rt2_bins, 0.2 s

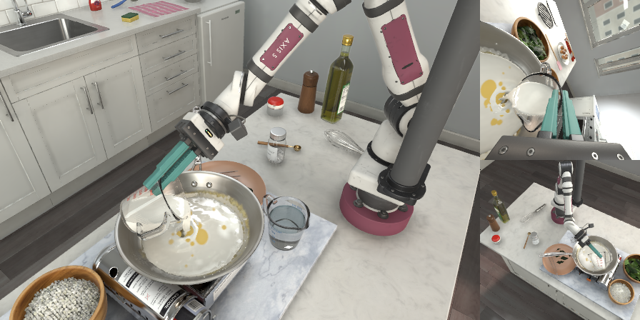R 300 432 1173, 13 90 -42, 48 32 82, 7. Camera -57 698 1566, 44 -65 -62, -82 -58 2

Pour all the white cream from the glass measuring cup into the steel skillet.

0 126 127 129 132 124 128 255
